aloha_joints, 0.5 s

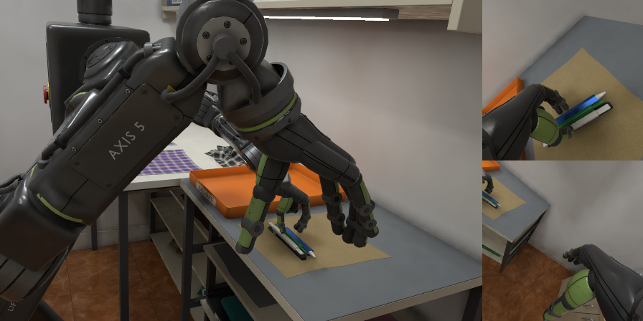R joints -49 48 101 112 93 -105 -20, 157 -570 1119, 0 0 -100, 100 0 0, 96, tips 15 -12 123, 21 106 124, 4 106 125, -13 107 122, -28 104 102. L joints 65 3 -96 86 28 -81 92, 472 -89 844, 1 0 -100, -100 0 -1, 30, tips 15 -24 125, 24 -69 126, 6 -69 126, -10 -40 66, -22 -39 59. Torso joints 469. Base. Camera -67 -891 1318, 41 86 -30, 91 -41 7
[1.137, 0.049, -1.681, 1.493, 0.483, -1.406, 1.605, 0.31, 0.015, -0.024, 0.125, 0.024, -0.069, 0.126, 0.006, -0.069, 0.126, -0.010, -0.040, 0.066, -0.022, -0.039, 0.059, -0.850, 0.838, 1.770, 1.958, 1.621, -1.825, -0.344, 1.00, 0.015, -0.012, 0.123, 0.021, 0.106, 0.124, 0.004, 0.106, 0.125, -0.013, 0.107, 0.122, -0.028, 0.104, 0.102, 0.469, 0.000, 0.000, 0.000]

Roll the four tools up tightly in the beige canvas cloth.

[1.167, 0.082, -1.647, 1.572, 0.511, -1.462, 1.594, 0.31, 0.015, -0.024, 0.125, 0.024, -0.069, 0.126, 0.006, -0.070, 0.126, -0.010, -0.040, 0.066, -0.021, -0.040, 0.058, -0.850, 0.838, 1.769, 1.958, 1.621, -1.825, -0.344, 1.00, 0.015, -0.012, 0.123, 0.021, 0.106, 0.124, 0.004, 0.106, 0.125, -0.013, 0.107, 0.122, -0.028, 0.104, 0.102, 0.469, 0.000, 0.000, 0.000]
